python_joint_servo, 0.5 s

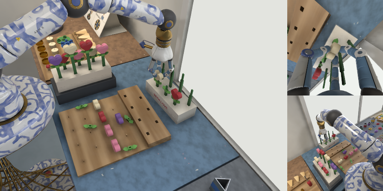R joints -4 61 -24 56 24 67 -19, 669 -76 135, -1 1 -100, 100 1 -1, 25, tips 0 -22 146, 17 10 145, -17 10 146. Torso joints 588. Base. Camera 162 -695 792, 40 58 -71, 84 -54 4
arm.servo_j([-0.064, 1.062, -0.424, 0.985, 0.413, 1.174, -0.329])
arm.gripper.move(0.025)
arm.move_thumb(0.000, -0.022, 0.146)
arm.move_index(0.017, 0.010, 0.145)
arm.move_middle(-0.017, 0.010, 0.146)
torso.move(0.588)
base.move(0.000, 0.000, 0.000)

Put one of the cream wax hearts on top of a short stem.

arm.servo_j([-0.076, 1.082, -0.455, 0.980, 0.447, 1.173, -0.343])
arm.gripper.move(0.010)
arm.move_thumb(0.000, -0.017, 0.144)
arm.move_index(0.017, 0.006, 0.144)
arm.move_middle(-0.016, 0.007, 0.144)
